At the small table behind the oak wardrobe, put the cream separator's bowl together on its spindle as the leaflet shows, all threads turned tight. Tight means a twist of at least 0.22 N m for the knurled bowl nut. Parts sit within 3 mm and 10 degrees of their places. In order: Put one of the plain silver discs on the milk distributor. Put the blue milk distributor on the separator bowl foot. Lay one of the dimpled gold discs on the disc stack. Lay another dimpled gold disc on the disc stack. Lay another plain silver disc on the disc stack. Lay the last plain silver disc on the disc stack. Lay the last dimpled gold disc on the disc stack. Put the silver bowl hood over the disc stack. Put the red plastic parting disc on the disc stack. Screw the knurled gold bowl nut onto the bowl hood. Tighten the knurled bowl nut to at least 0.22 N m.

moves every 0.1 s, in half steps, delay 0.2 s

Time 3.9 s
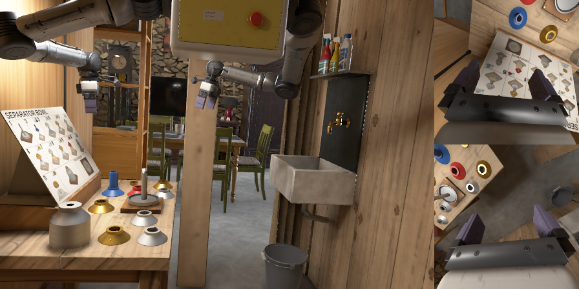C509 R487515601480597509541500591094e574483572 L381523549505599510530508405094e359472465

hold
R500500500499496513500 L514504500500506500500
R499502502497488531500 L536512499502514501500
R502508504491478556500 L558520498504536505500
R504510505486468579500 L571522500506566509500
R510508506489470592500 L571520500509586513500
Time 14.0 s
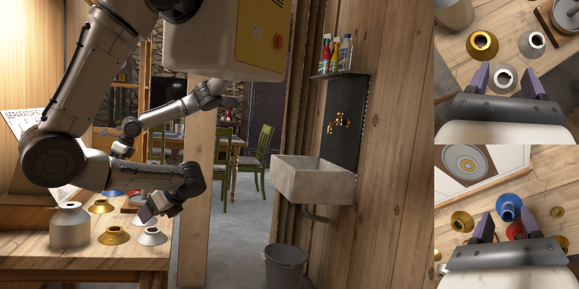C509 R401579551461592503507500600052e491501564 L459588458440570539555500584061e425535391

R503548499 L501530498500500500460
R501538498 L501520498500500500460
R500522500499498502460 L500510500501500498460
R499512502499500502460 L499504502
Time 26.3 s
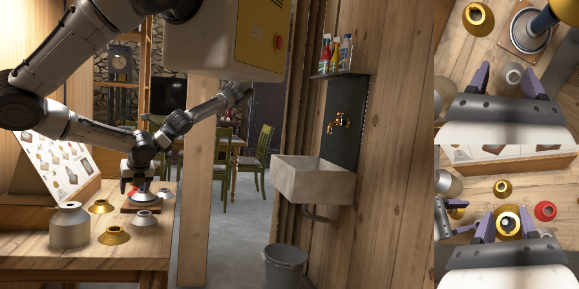C509 R437564517433572483475500597045e522496577 L439580489478585548591500541061e396512411

R499520502
R499508502
hold
hold
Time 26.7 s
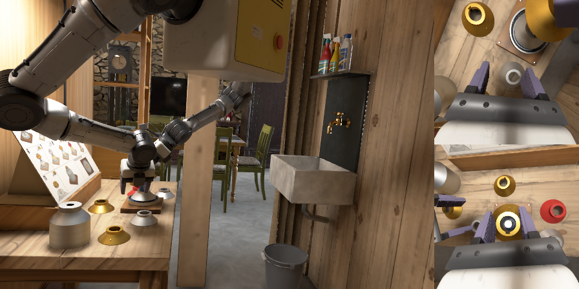C509 R437569517433572482475500597045e521499575 L439580489478585548591500541061e396512412

hold
R502510501
R503520499
R501530498
R500536500
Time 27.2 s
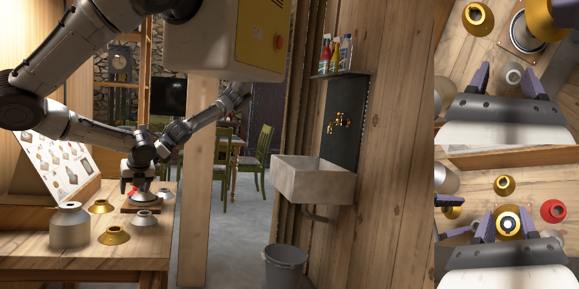C509 R438571517433572483475500597045e522500575 L439580489478585548591500541061e396512411

R500550500
R500558500
R501550498
R500532500500500500516
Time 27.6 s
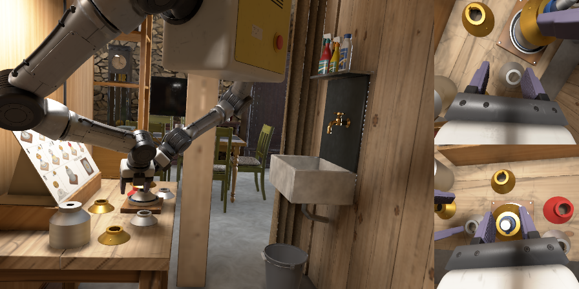C509 R437581517433572482475500597045e522506571 L439580489478585548591500541061e396512412

R501514503
hold
R500500500
hold
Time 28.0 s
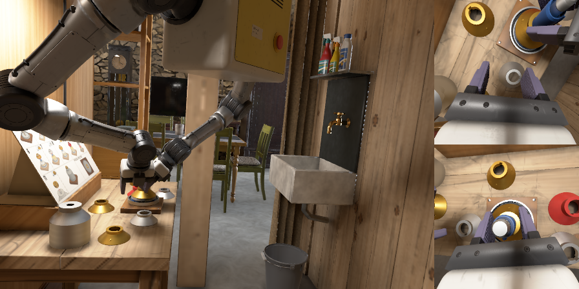C509 R438586517433572482475500597053e522508569 L439580489478585548591500541061e396512411

R500498500
hold
hold
hold
R512486503 L497504482498502499500
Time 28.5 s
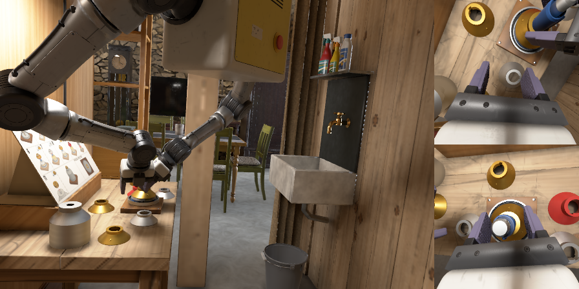C509 R438586517433572482475500597061e522508569 L439580489478585548591500541061e396512411

R529472506500502500500 L495508459495506497500
R550462503501502498500 L491510431489516495500
R565458494501504494500 L490508411483524494500
R569468473501506491500 L488504403480526494500
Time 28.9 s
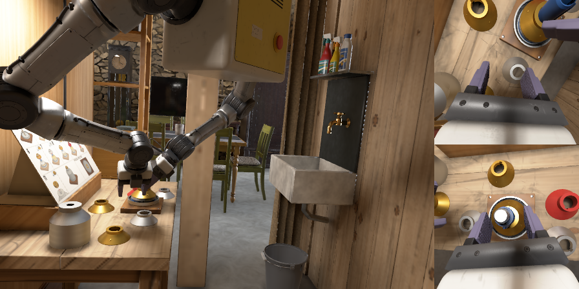C509 R446579518433573484476500597061e527505572 L438582478484588545594500534061e393509406

R564484450503508488500 L490502404480526494500
R542500429504510486500 L491510416484520495500
R512512418501510487500 L491520440490510496500
R481520413501510487500 L494528468496504500500
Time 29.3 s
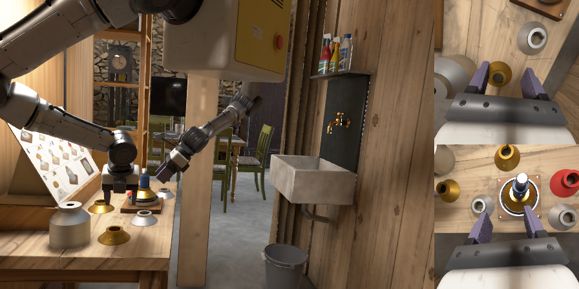C509 R457576506439579489483500598061e532506571 L435584459494593535598500518061e387500395

R462526417502510485500 L499532487
R452528430503508488500 L499524497
R452532444501504491500 L500514500
R469534466 L501506503
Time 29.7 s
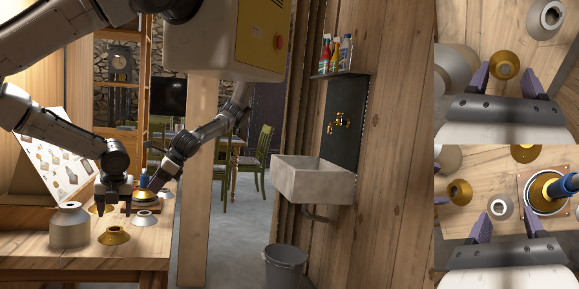C509 R448582489447584494489500599061e517518559 L435589456494594534599500517061e388502392

R485532486
R497526498
R500516500 L500500500
hold
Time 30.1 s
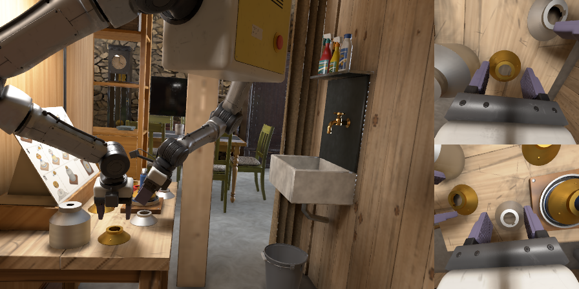C509 R445588486448585494489500599061e512522554 L435590456494594534599500517061e388502393

hold
hold
R500520500 L500520500
R500540500500502500500 L500538500
R503540499 L503540499
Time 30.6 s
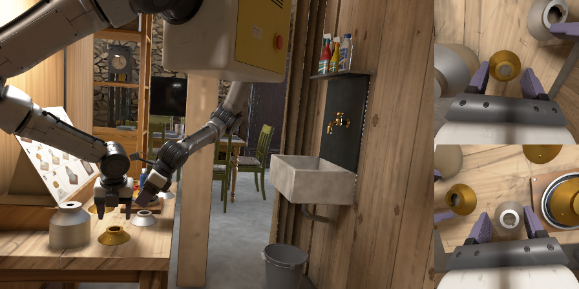C509 R445590486447585494489500599061e512523553 L435591456494594534599500517061e388503393

R502530501500500500460 L501532498498500499460
R499518502500500500460 L497520501498500499460
R499510502500500500460 L499510502500500500460
hold
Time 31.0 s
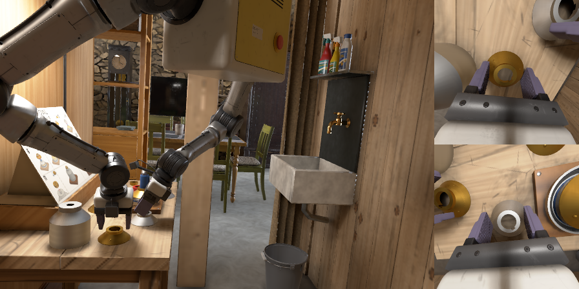C509 R446597486448585494490500599061e513525550 L435598456494594534599500517061e391506394

R501502498500500500460 L501500498500500500460
R500500500500500500460 L500498500500500500460
R500500500500500500490 L500500500500500500490
R500500500502500501490 L500500500500500500490
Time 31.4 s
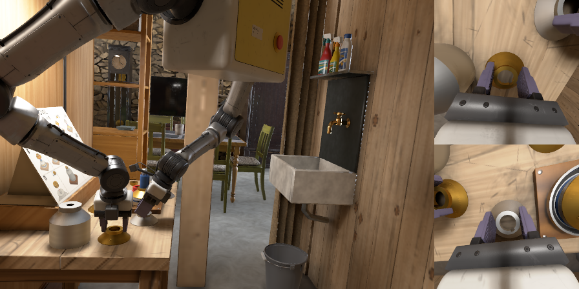C509 R446598486448585494490500599045e513525550 L435599456494594534599500517045e391507394

R500500500500500500490 L500500500500500500490
R500500500500500500500
hold
hold
hold
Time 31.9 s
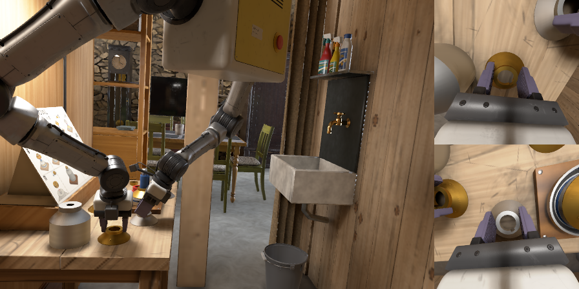C509 R446598487447585495490500599044e513525550 L435599456494594534599500517045e391507394

hold
R500480500
R500456500
R498428503500504500500
R496408510500510500500
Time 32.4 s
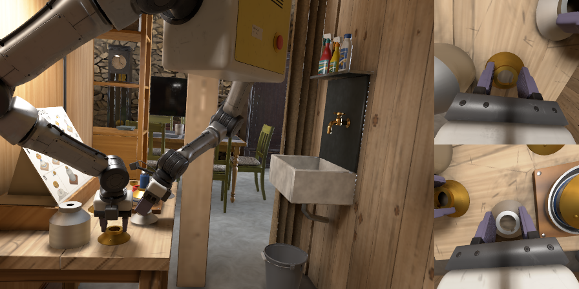C509 R446593486447585495490500599044e513524552 L435599456494594534599500517045e391507394

R494402520500518500500
R493404531500526500500
R488412545500528500500e510480522
R484420559500528500500e509476527
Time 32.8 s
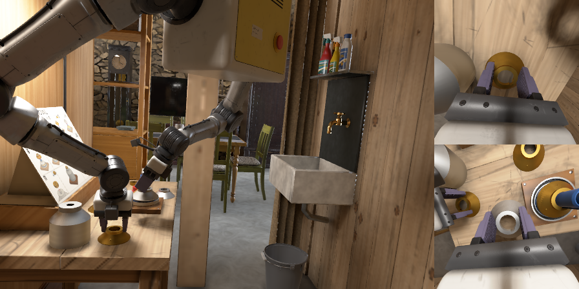C509 R445573491447585501502500600044e513519558 L435599456494594534599500517045e391507394

R481434575500530500500
R480448584500530500500
R480472584500526500500
R480498577502520501500
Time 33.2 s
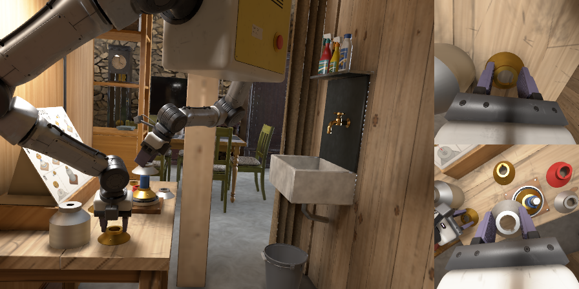C509 R441558506449585512524500597044e515513564 L435599456494594534599500517045e391507394

R485530557502514501500
R492550535
R498552515500502500500
R500544504
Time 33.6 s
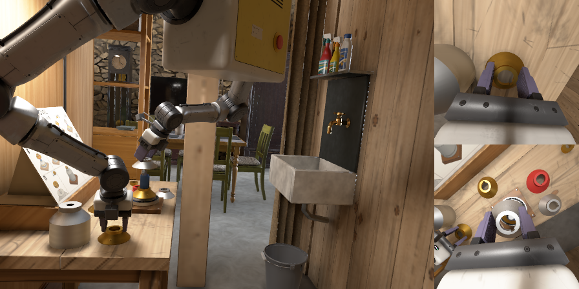C509 R438563519450585518534500594044e518510567 L435599456494594534599500517045e391507394

R500528500
R501516498
hold
hold
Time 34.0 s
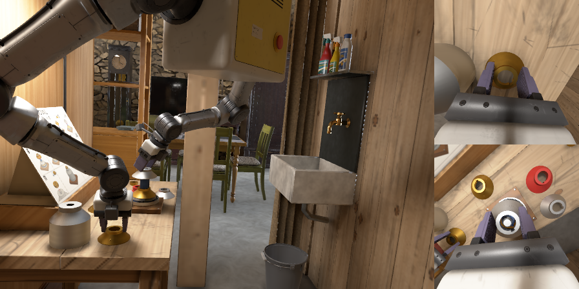C509 R438570519450585519535500594044e519512565 L435599456494594534599500517045e391507394

R498500499
hold
hold
R500508500
R498518499
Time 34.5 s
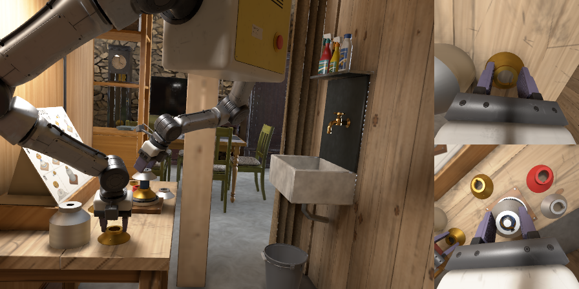C509 R438570519450585518535500594044e519512565 L435599456494594534599500517045e391507394

R498526499
R500530500
R500542500
R500550500
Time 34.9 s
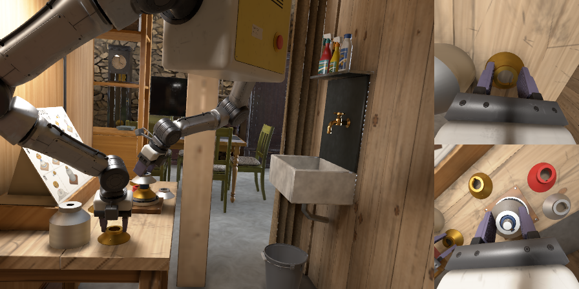C509 R438576519450585518535500594044e519514564 L435599456494594534599500517045e391507394

R500542500
R500526500500500500517
R500512500
hold
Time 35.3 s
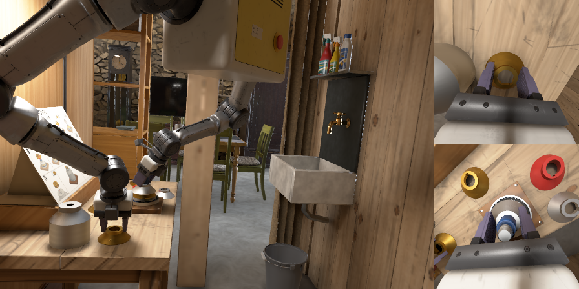C509 R438584519450585518535500594044e519517561 L435599456494594534599500517045e391507394

R502500501
hold
hold
hold
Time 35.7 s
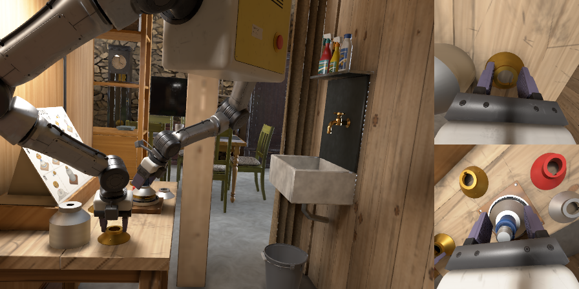C509 R438584519450585518535500594061e519517561 L435599456494594534599500517045e391507394

hold
R516486493 L500480504
R534472488 L500458512500498500500
R550460484 L502438534500492500500
R560456488499496497500 L503426559500486500500
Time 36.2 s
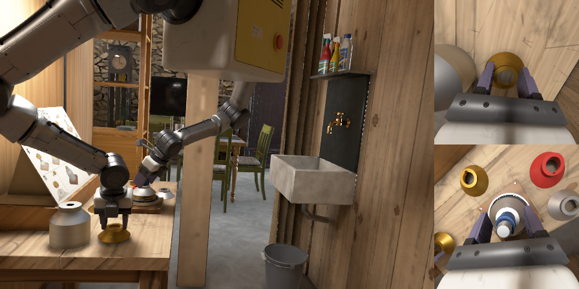C509 R443580517450585518535500594061e521516562 L435593458494594533598500518045e390505394

R552462511499490494500 L504424576500480500500
R538476541497486493500 L503428582500474500500
R523494573497478489500 L505432586500470500500
R509510595497470486500 L506438589500470500500
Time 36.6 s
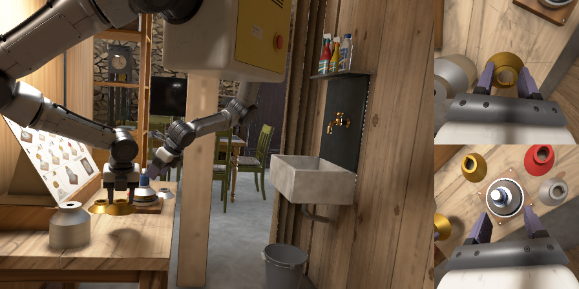C509 R453573522453587513527500596061e530510568 L436576474489594532594500534045e387501404

R496522604498468485500 L505442590500470500500
R490530602498470485500 L502446591500470500500
R488538594499474487500 L504452592500472500500
R489544585499480490500 L505460598502472501500
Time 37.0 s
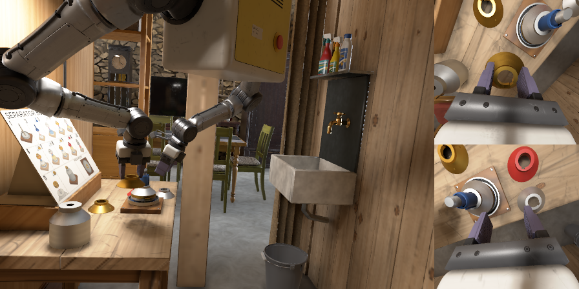C509 R452578541460592503507500600061e531496578 L437566491483594529585500552045e390501421

R494546555500488493500 L506472600502474501500
R497544524 L506488596500478500500
R500532504 L506514577500486500500
R501520498 L505536553502494501500
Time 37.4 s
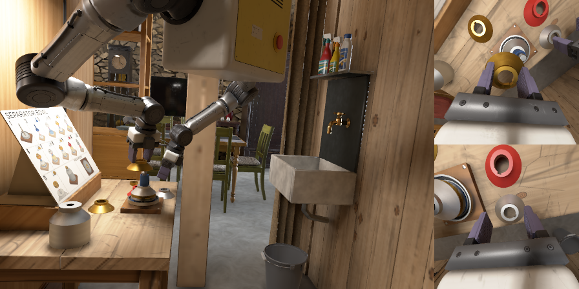C509 R451587554465594499497500600061e527494579 L438559513477594525573500568045e398501439

L502546527502498501500
L500546507
R500500500 L500534500
L501520498
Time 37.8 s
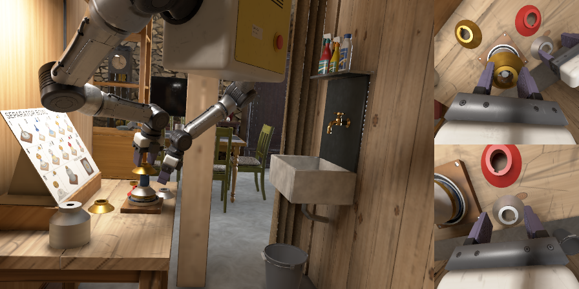C509 R451590554465594499497500600061e526495578 L439569520476594524571500570045e405504444

hold
L498502499
hold
hold
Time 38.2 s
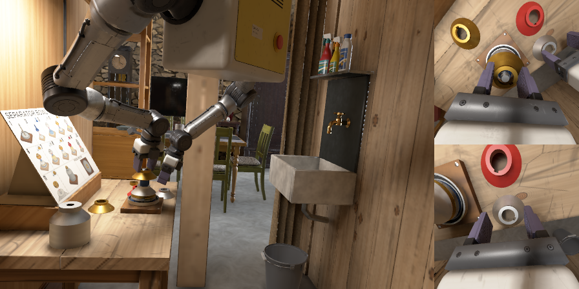C509 R451590554465594499497500600061e526495578 L439571520476594525571500570045e405506444

R501520498 L500508500
R501538498 L500516500
R501542498 L501522498
R500532500500500500460 L501526498
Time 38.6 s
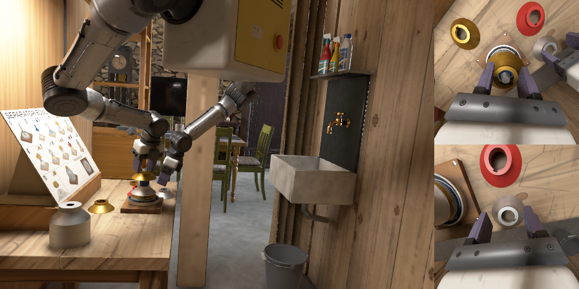C509 R451594554465594499497500600061e525497577 L439572520476594524571500570045e406506443

R499518502500500500460 L500534500
R500510500500500500460 L500540500
L500534500
R500500500500500500460 L501524498500500500516
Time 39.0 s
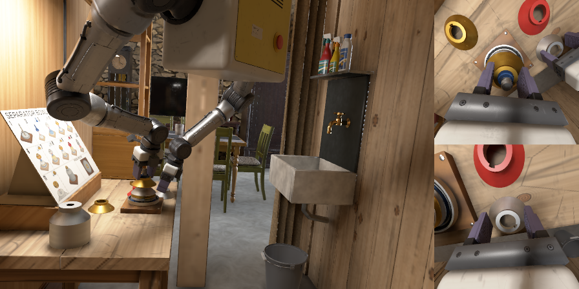C509 R451599554465594499497500600059e523500575 L439580520476594524571500570045e409509443

R498498499500500500460 L500510500
R500500500500500500490
R500500500500500500490
R500500500500500500490
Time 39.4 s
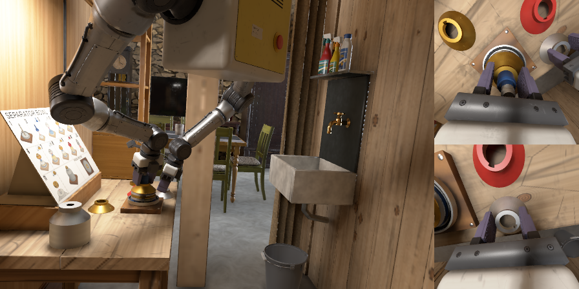C509 R451599554465594499497500600045e523500575 L439583520476594524571500570049e410510443

hold
hold
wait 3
L496484502500498500500
L491468504498494499500
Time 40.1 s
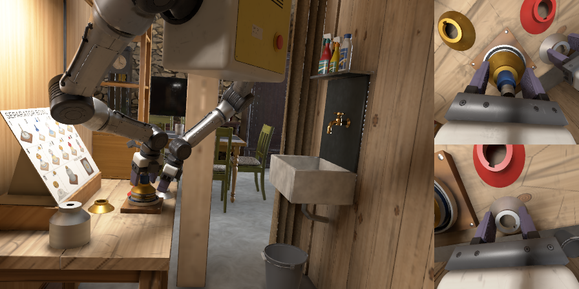C509 R451599554465594499497500600045e523500575 L439583520476594524571500570061e410510443

L471466512499476494500
L454472516496456491500
L447478514495442490500
R500496500 L447484509495434490500
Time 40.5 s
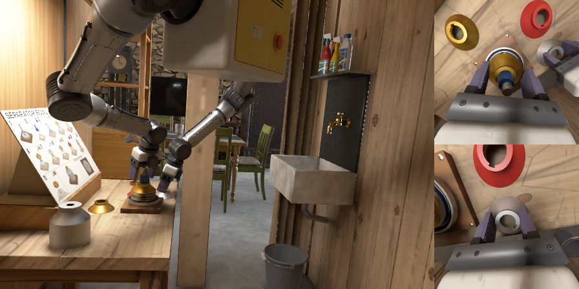C509 R451599554465594499497500600045e523500575 L434577522476595521562499579061e408508444

R500478500 L448488503495430492500
R500456500500504500500 L450488497493428496500
R498430496500516500500 L448488493494428499500
R496410488500528500500 L447490486494430501500
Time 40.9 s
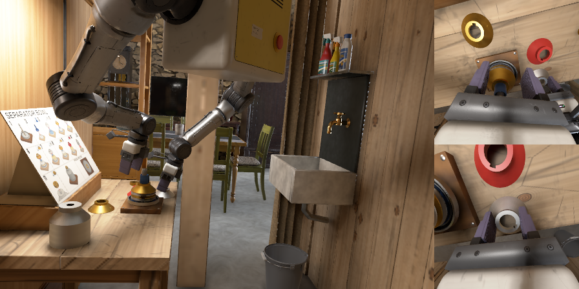C509 R451594553465594499498500600045e525498577 L421573523476597502509500600061e410508446

R490406478500538500500 L448490477494430506500
R487410468500544500500 L451490472493430507500
R483418456500548500500 L454492469494430510500
R480424445500548500500 L457492463494432513500
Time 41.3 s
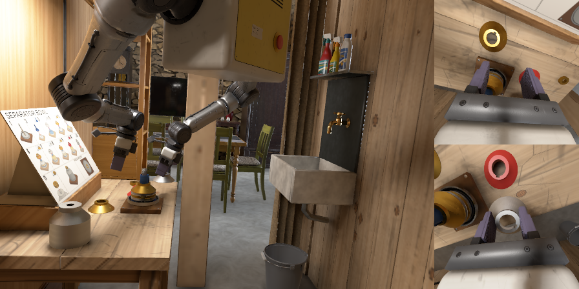C509 R450577550465594507520500598045e529493579 L412571520477596487463504593061e411509447

R476438433500548500500 L457492452493438515500
R472452424500546500500 L458492443494448513500
R470474415500544500500 L465494450496468510500
R470496415500540500500 L480496464
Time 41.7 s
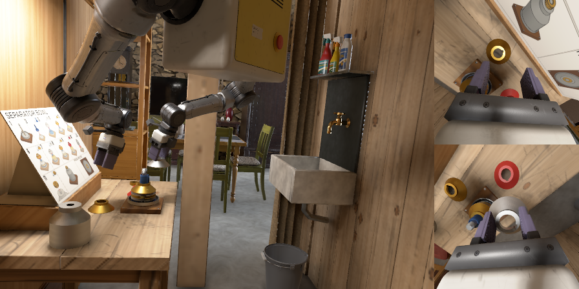C509 R444560535471594520557500582045e520499575 L401569509479593470420501561061e409510442

R479522432500526500500 L492498483
R485542453500512500500
R493548477500504500500
R497542493 L502500501
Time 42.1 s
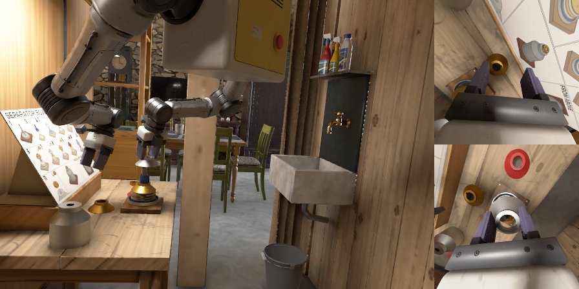C509 R439562521475594525572500569045e508509565 L398568504478592469417500556061e406511438

R500530500
R500516500
R500506500
hold
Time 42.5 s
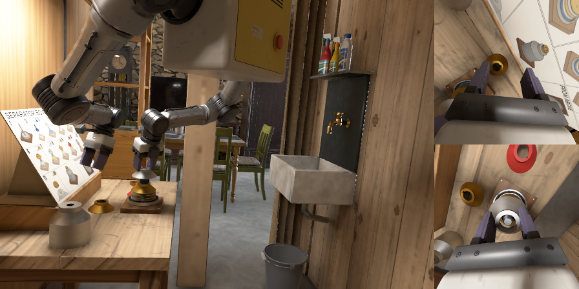C509 R439571520476593526573500568045e508512563 L398568504479592469418500557061e406511438

hold
hold
R500510500
R501522503
R502530501
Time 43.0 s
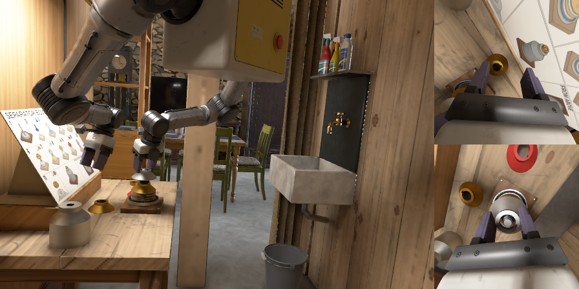C509 R439572520475593526573500569045e508512563 L398568504479592469418500557061e406511438

R500534500
R500534500
R500528500500500500516
R500514500
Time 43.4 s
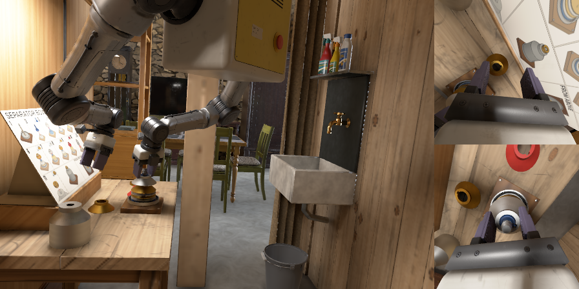C509 R439579520476594526573500569045e509514561 L398568504478592469418500557061e406511438

hold
hold
hold
hold
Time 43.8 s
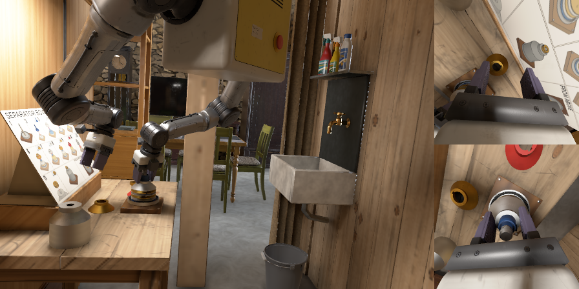C509 R439581520476593526573500569049e509515560 L398568504478592469418500557061e406511438

hold
hold
R500476500
R499452502
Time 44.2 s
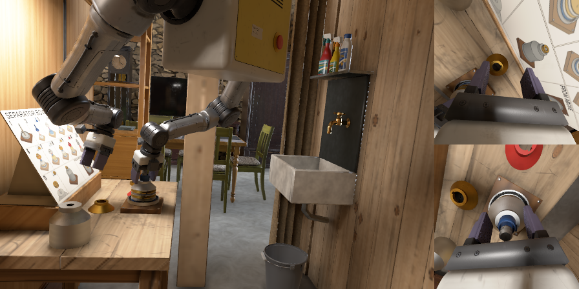C509 R439580520476594526573500569061e509515560 L398568504479592469418500557061e406511438

R496438514
R495440527500498500500
R490462557500494500500
R484488589502490501500 L502504501500498500500
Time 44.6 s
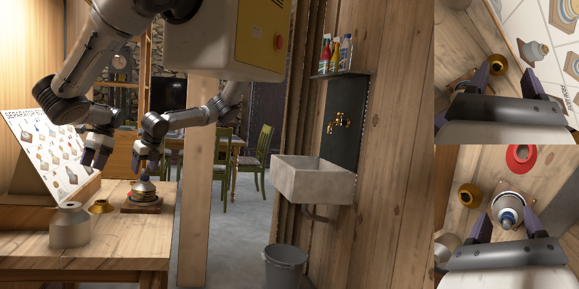C509 R438569523475593525572500569061e509510565 L398568504478592469418500557061e406511438

R482510604502486501500 L511522502500492500500
R482526607502486501500 L521542501500484500500
R482534607502486501500 L533562500500472500500
R483538603502486501500 L538570500500466500500
